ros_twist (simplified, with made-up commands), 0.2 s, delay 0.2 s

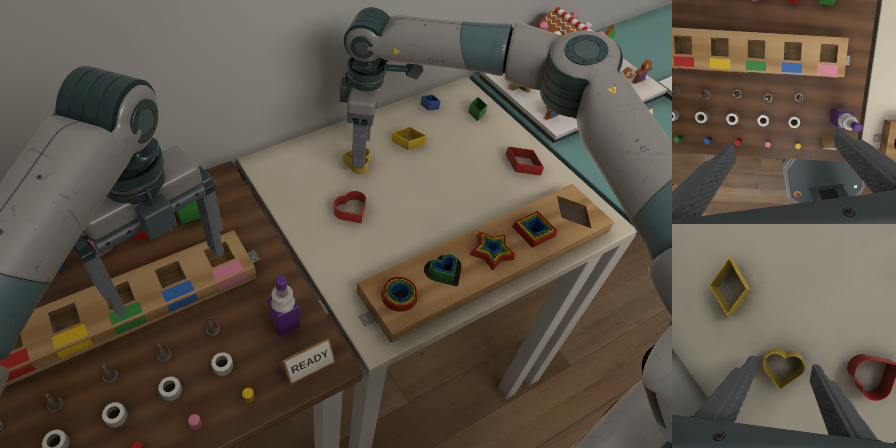R 761 -297 47, 0 0 -100, -64 77 0, 70. L 594 195 253, 0 0 -100, 0 -100 0, 128. Base. Camera 147 314 865, 47 -42 -78, -65 -76 2

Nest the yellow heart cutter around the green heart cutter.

right_twist: {linear: {x: 0.002, y: -0.003, z: -0.044}, angular: {x: 0.00, y: 0.00, z: 0.00}}
right_gripper: {position: 0.070}
left_twist: {linear: {x: 0.000, y: 0.000, z: 0.000}, angular: {x: 0.00, y: 0.00, z: 0.00}}
left_gripper: {position: 0.128}
cmd_vel: {linear: {x: 0.000, y: 0.000}, angular: {z: 0.00}}
